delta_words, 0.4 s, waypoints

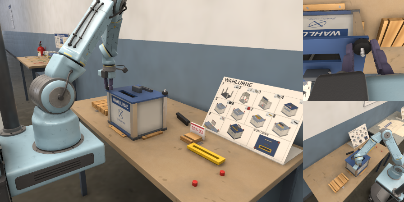R -216 289 1124, 0 100 1, -74 -1 67, 30. Camera 1297, 0 31 95, 100 -1 0

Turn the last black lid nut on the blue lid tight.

R left 2 near 2 cw 10 close 30
